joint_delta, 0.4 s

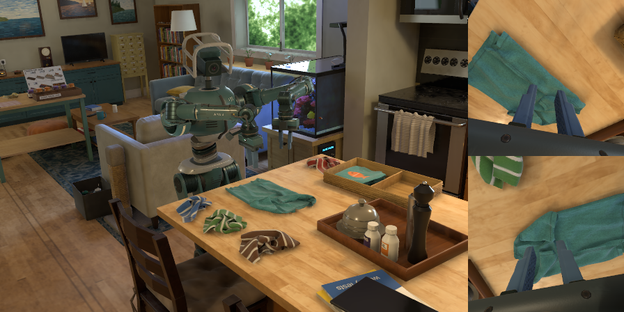R joints 111 26 -108 68 113 -87 -45, 566 -163 196, 1 6 -100, -99 10 0, 30. L joints 110 30 -99 94 105 -82 5, 484 86 192, 9 -11 -99, 85 53 2, 26. Torso joints 457. Base. Camera 1931 -1220 843, -77 55 -33, 59 80 -5

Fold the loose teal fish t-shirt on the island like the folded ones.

R506509508502500485463500 L476483519375506442235500 B500500500
